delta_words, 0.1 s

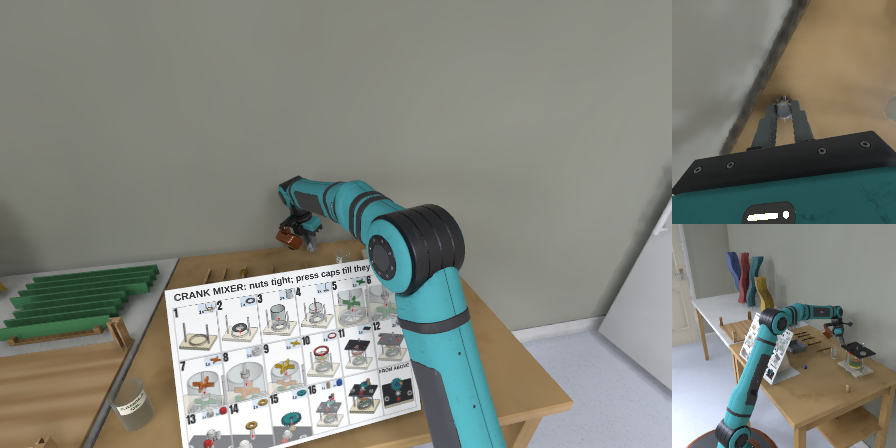R -93 563 923, 17 96 22, 81 0 -59, 21. Base. Camera 1393, 0 47 88, 100 1 0

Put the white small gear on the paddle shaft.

R right 1 up 5 close 21 B500500500
